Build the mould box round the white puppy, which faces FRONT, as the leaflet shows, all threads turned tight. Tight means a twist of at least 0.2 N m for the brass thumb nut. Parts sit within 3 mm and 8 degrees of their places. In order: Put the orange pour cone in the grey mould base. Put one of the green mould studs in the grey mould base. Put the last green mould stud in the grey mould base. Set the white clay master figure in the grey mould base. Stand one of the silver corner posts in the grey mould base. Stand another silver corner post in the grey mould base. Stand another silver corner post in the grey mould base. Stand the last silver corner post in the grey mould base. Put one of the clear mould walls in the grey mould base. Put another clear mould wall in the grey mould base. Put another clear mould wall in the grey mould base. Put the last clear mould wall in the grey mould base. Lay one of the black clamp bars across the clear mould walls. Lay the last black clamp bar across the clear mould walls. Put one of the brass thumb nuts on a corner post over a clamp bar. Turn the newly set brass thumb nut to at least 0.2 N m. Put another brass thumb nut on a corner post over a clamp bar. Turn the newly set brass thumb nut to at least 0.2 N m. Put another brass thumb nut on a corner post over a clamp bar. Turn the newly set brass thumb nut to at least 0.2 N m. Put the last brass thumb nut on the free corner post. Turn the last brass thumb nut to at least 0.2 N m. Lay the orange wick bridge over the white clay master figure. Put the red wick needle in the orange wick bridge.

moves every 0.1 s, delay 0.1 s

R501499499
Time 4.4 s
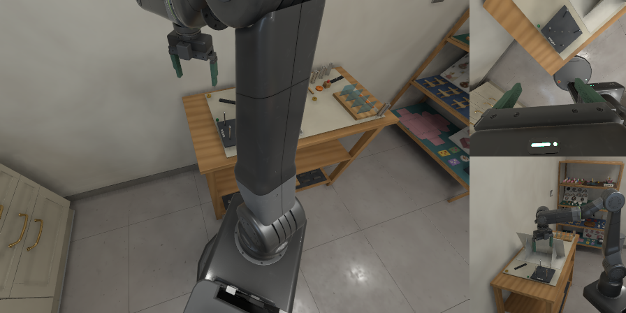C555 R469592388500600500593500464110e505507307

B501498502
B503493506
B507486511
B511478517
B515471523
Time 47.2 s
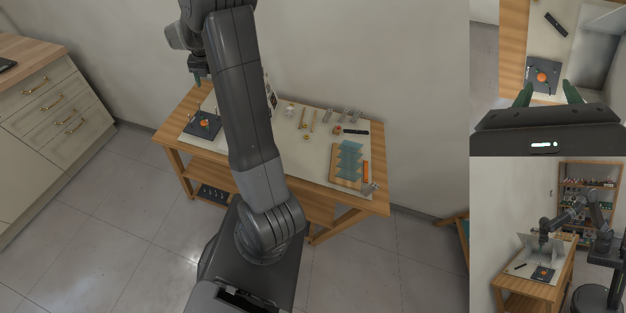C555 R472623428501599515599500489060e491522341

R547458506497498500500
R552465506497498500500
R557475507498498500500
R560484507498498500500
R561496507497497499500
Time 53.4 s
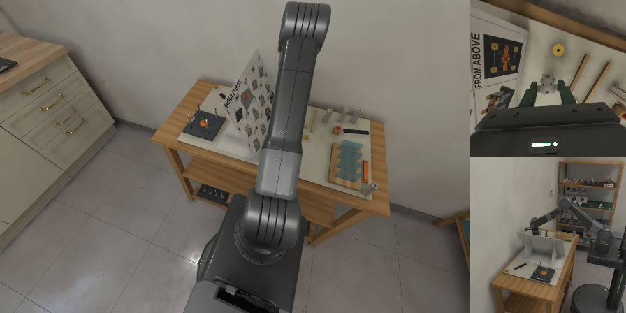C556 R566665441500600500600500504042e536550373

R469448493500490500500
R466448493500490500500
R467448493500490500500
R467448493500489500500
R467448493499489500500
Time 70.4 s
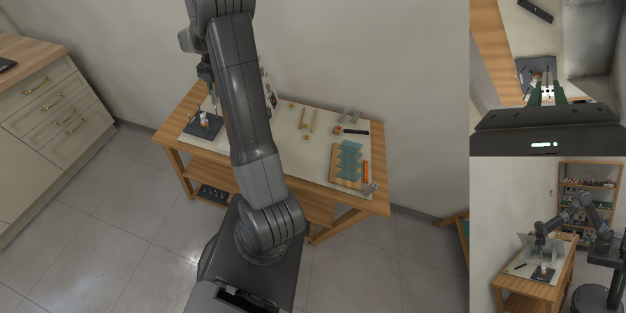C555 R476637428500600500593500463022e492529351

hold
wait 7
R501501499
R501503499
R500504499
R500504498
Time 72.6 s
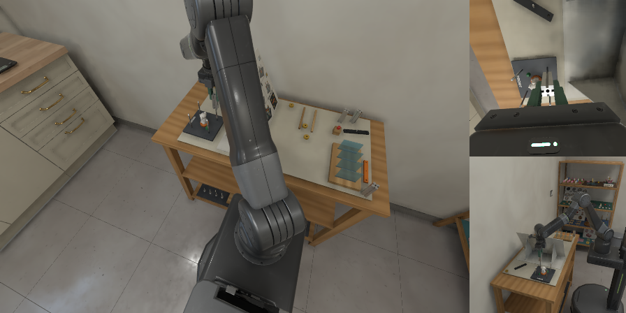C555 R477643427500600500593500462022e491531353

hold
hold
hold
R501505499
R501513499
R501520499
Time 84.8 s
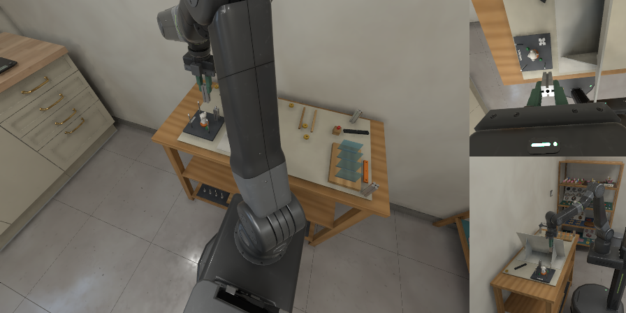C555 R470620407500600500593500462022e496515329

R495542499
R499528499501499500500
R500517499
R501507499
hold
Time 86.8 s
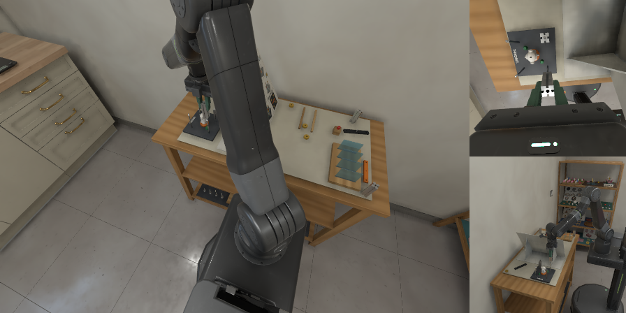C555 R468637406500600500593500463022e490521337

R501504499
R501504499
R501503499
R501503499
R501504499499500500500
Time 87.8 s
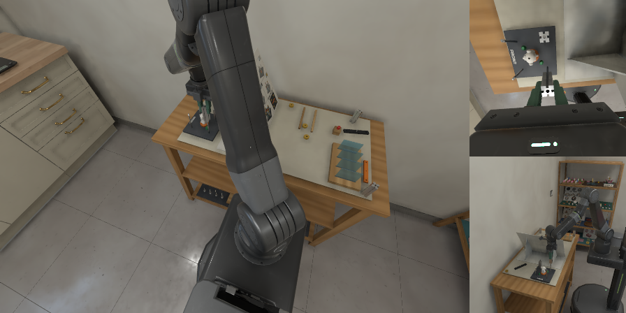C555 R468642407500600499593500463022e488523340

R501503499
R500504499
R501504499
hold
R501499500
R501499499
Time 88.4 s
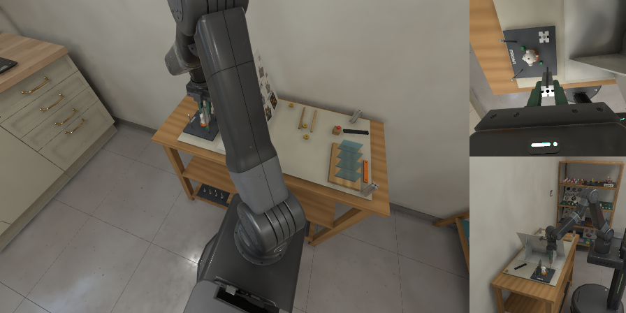C555 R468643407500600500593500463022e488523340

hold
hold
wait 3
R500499499
hold
hold
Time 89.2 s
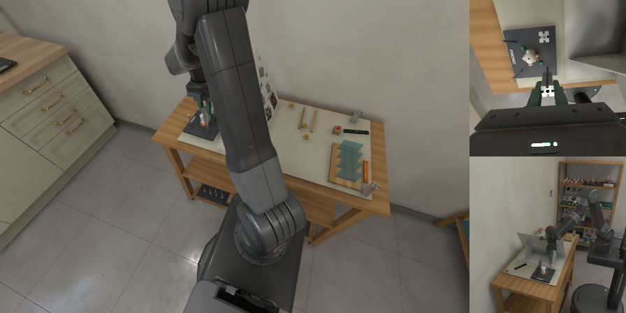C555 R468643407500600499593500463022e488523340

R499500499
R500500498
hold
R502499498
R502499499
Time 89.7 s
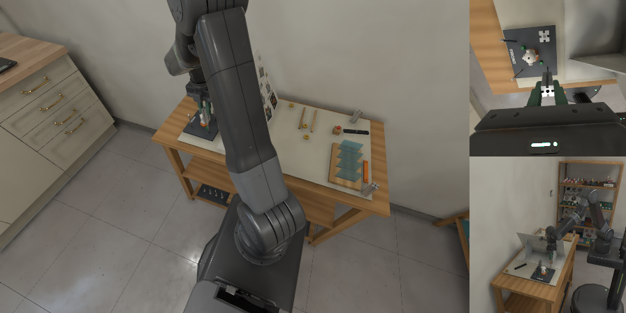C555 R468643406500600500593500463022e488523340

hold
R501500501
hold
R500499500
R499499499
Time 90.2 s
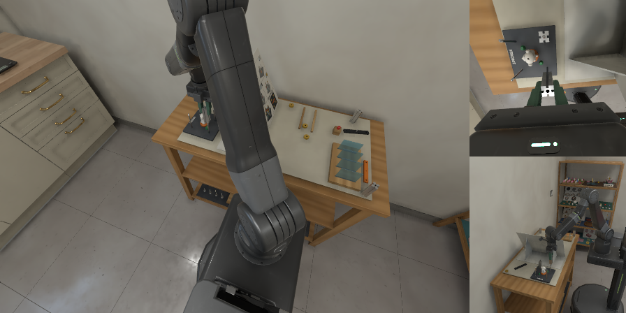C555 R468644407500600499593500463022e488523341

hold
R500500498
R501502499
hold
hold
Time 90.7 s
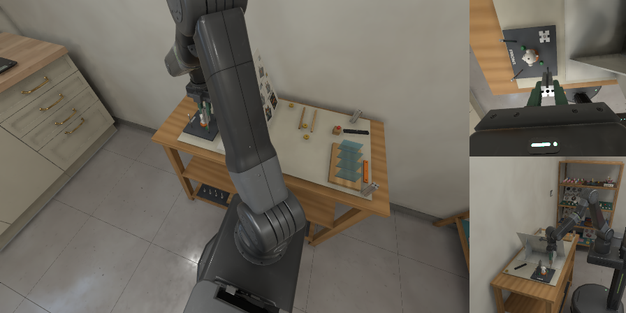C555 R468644407500600500593500463022e488524341

hold
R501506498
R501513498
R501520499
R501524500
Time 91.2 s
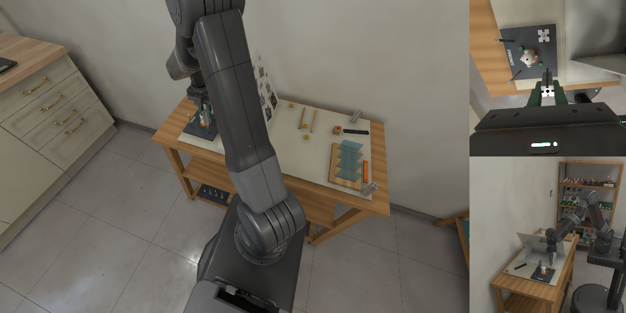C555 R468648406500600499593500463022e487525342

R500525500
R500524499
R501519499
R501514499
R501510499
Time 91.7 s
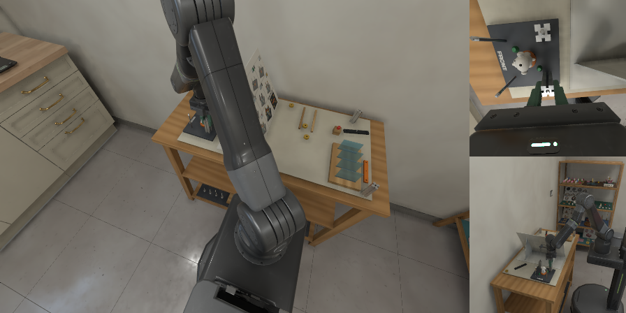C555 R468661406500600499593500463022e483531349

R501507499501500500510
R501503499501500500509
hold
hold
hold
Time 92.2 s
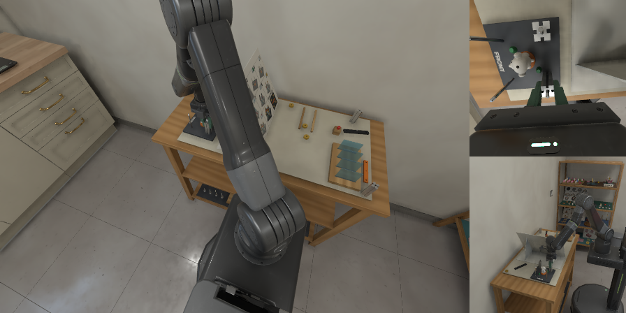C555 R468664407500600500593500463030e482532350

R500499499
hold
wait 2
R501491499
R501480499
R501464499
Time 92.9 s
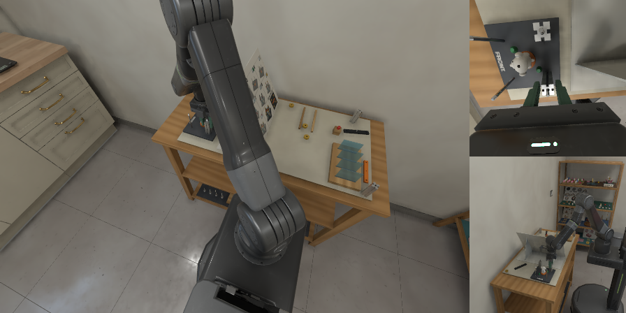C555 R468660406500600500593500463031e483530348

R502450499
R505442498
R509439497499500500507
R513439496
R517440494500501500500
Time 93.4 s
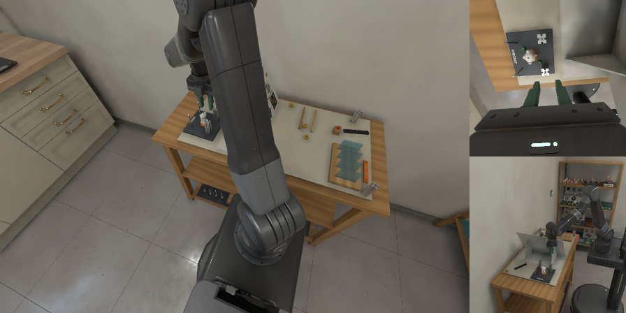C555 R471633406500600500593500463031e491520336

R523443490
R530448486
R539459481499501500500
R547471476
R552485472500502499500
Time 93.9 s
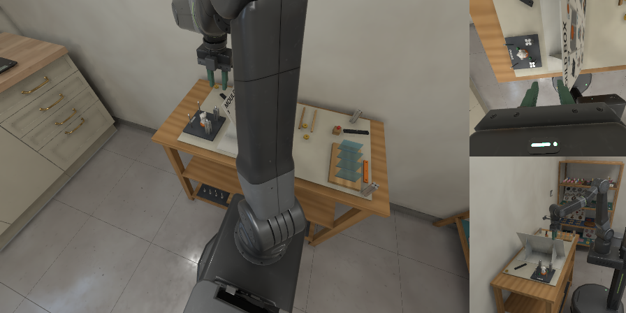C555 R487606399499600500592500462038e505510318

R554497470500502499500
R555506470500502500500
R555511471500503500500
R555514472499503499500
R555517473499503499500
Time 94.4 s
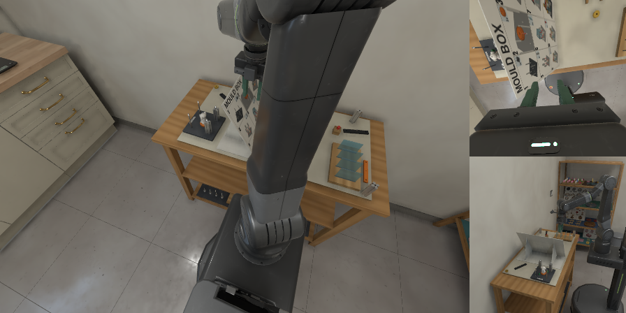C555 R516607384499600500591501458038e515505302

R555519474500503499500
R554520474500503499500
R554522474500503499500
R554524475500503499500
R554524476500503499500
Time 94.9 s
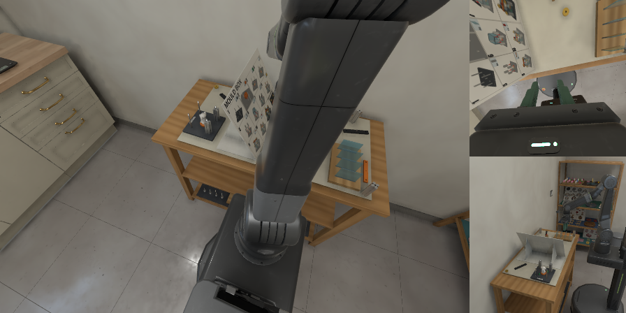C555 R545617370499600500588501453038e520505298

R553524476500504499500
R553524475500504499500
R553524475500504499500
R553524474499505499500
R553524474499505499500
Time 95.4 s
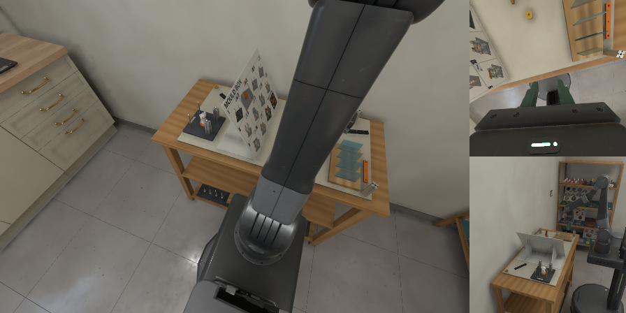C555 R573630356499600500584501446038e528506306

R554524475500505499500
R554524475500505499500
R553524474500506499500
R552524474499506499500
R552523474499506499500
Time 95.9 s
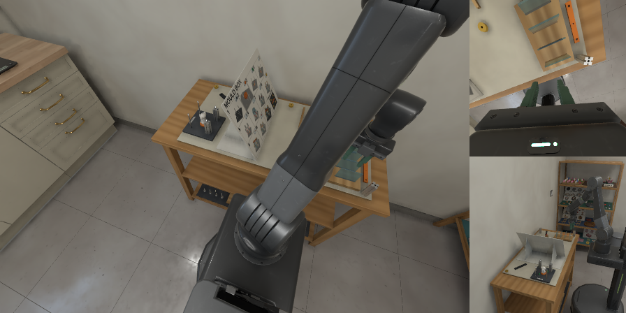C555 R605644341499600500578501437038e552514316

R551522475500506499500
R544520478500505499500
R534517482500504499500
R520514489
R509511495499501499500
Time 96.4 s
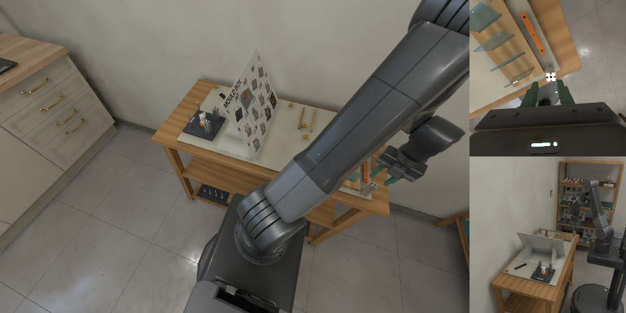C555 R624653331499600501572501431038e568521317

R503506499
hold
hold
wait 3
R498499500
R497499500
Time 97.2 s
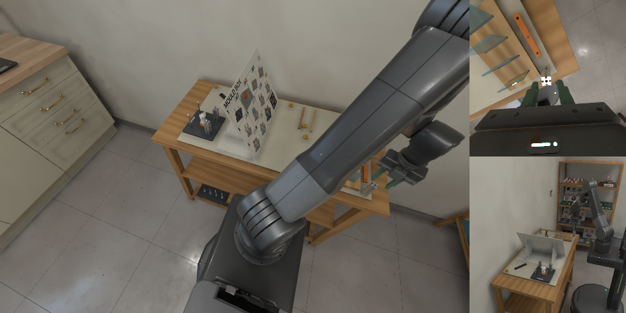C555 R626655331499600500572500431038e571523318

hold
hold
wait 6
R498507500
R497516500
R498521500
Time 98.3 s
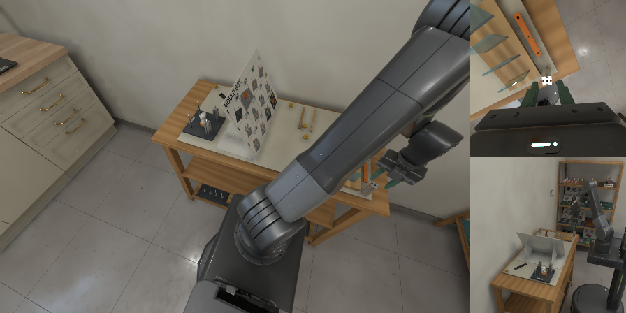C555 R626656331499600500572500431038e572524319

R498522500
R498518499
R498512499
hold
R499500500
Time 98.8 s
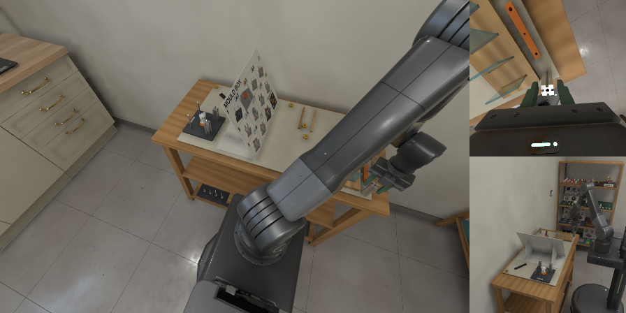C555 R625667331499600500572500431038e578529322

hold
R499499500500500499462
hold
hold
hold
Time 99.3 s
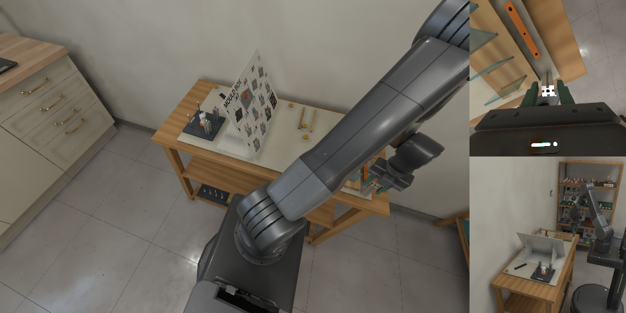C555 R625667331500600500572500431038e578529322

hold
hold
hold
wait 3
R499492499500500500500
R498481499
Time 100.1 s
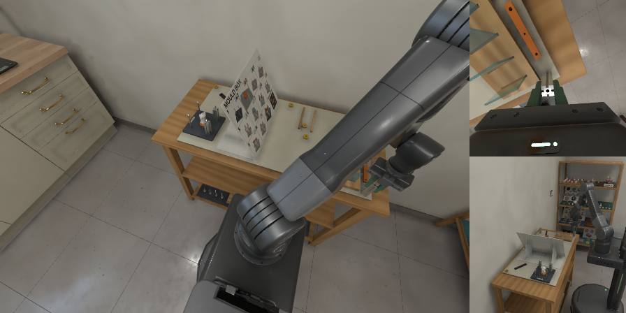C555 R625667331500600500572500431022e578529322

R492465498
R484454497
R470454494500499500500
R456463490500498500500
R446476488500497500500
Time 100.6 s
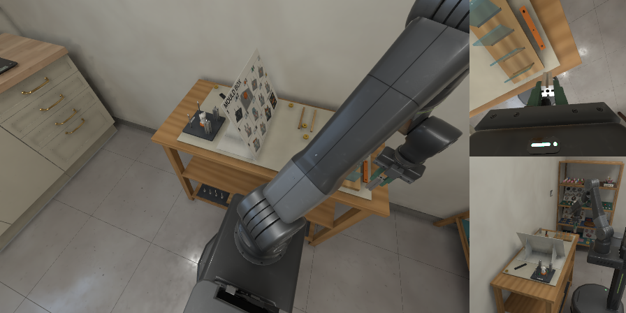C555 R618649329500600500572500431022e562517315

R441487488500497501500
R438492490500497501500
R437494493500497500500
R437494496500497500500
R437494500500497501500
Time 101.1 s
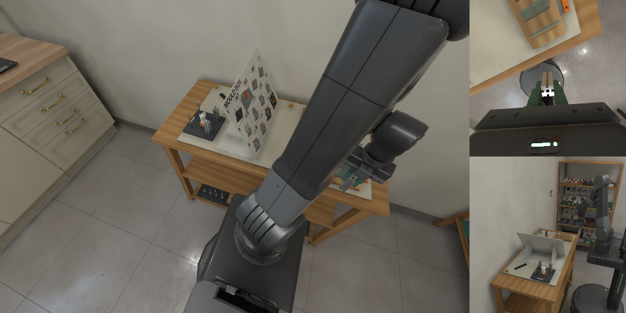C555 R587641324501600500576499435022e537507303

R438494503500497501500
R439494507500497501500
R442494510501496501500
R445494512501496501500
R447494515500497502500
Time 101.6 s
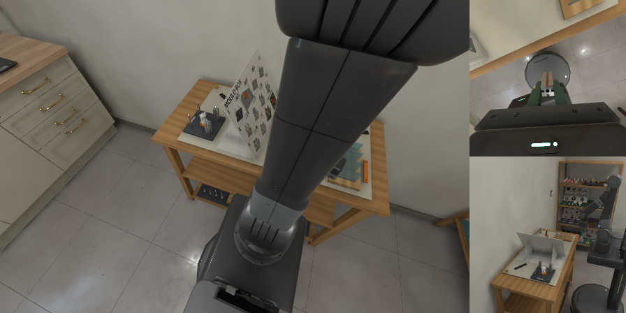C555 R555637326502600500580499440022e518504286

R449494518500497502500
R448494522500497502500
R445494525501497501500
R443493527500497501500
R443493528500496502500
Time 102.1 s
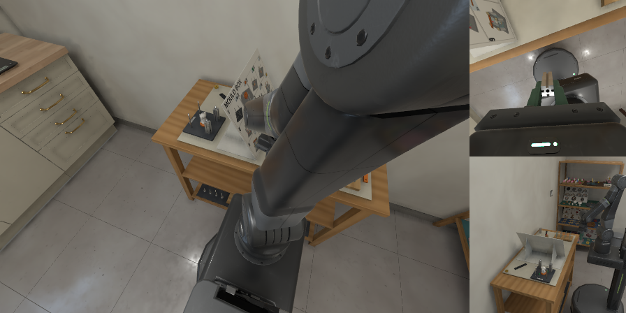C555 R523634338502600500584499445022e521505279

R443493529500496502500
R444493531500497501500
R445493533500497501500
R447494536500497501500
R450494539500496501500
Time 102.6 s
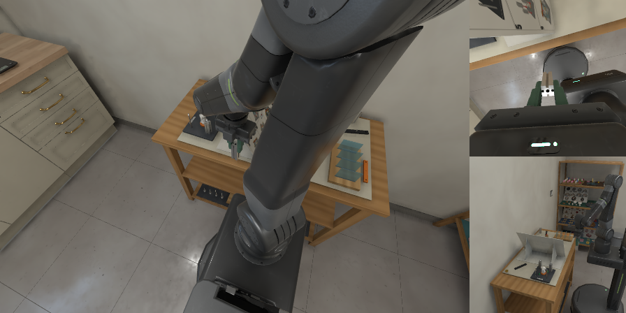C555 R496631352501600500587499450022e516504292

R452493542500496501500
R454493544500497501500
R458494546501497501500
R461494548501497500500
R464494550500497500500
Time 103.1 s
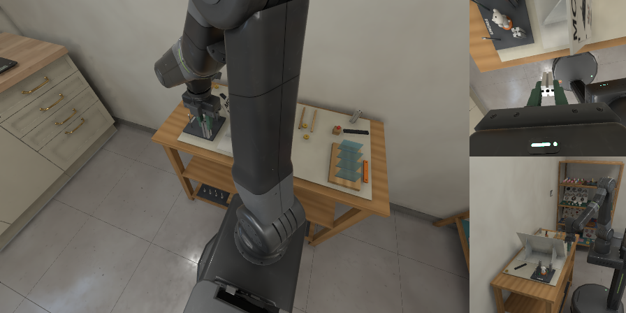C555 R471627374500600500590500456022e501508311

R467494552500497501500
R470494554501497501500
R473497552501497500500
R476504547
R480513538501498501500
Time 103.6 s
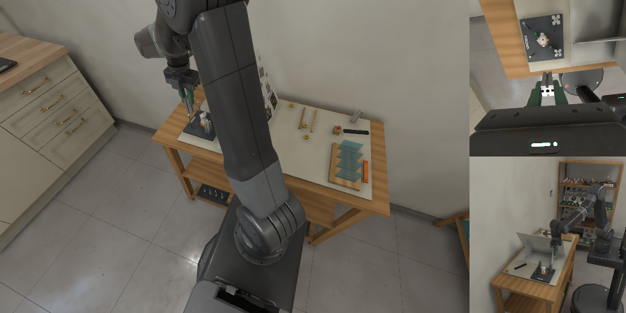C555 R453625403501600500592499461022e487519331

R487524525
R494526513
R498520504
R500511500
hold
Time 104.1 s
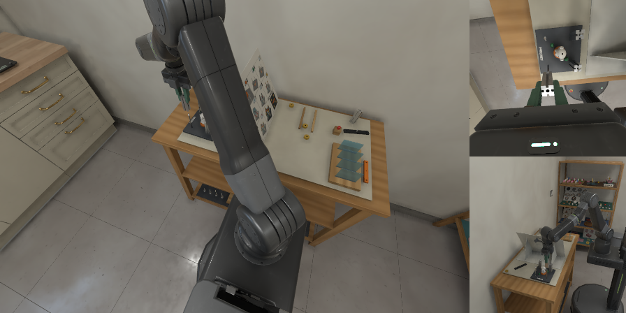C555 R446635415500600500593500463022e479528342

hold
hold
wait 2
R502499498
hold
hold
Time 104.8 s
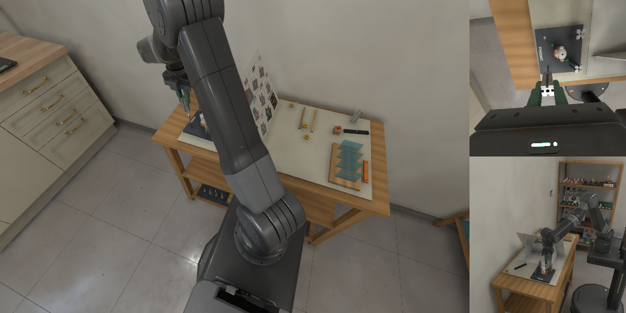C555 R447637415500600500593500463022e479529343

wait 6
R501500499
R501502499
R501504499
R501504499
R501503499
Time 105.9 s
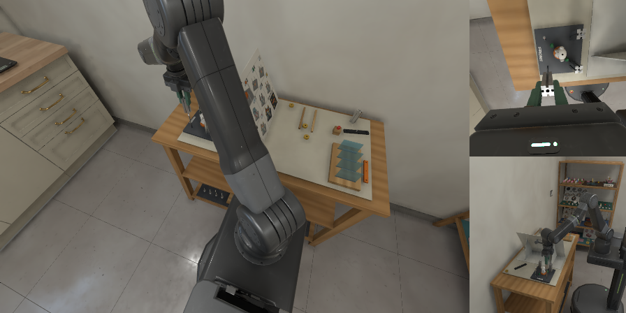C555 R447638415500600500593500463022e479529343

R501503499
R500504499
R500504499
R500503499
R501503499
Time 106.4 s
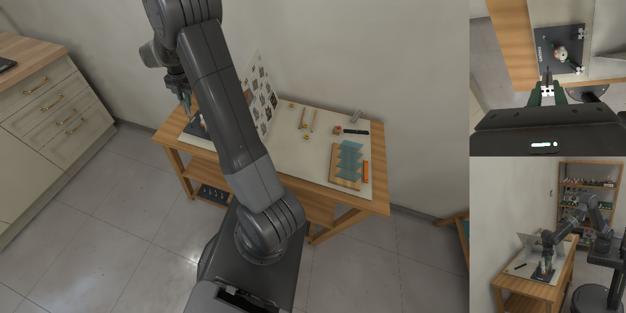C555 R447641415500600500593500463022e478530344

R501504499
R501504499
R501504499
R501503499
R500503499
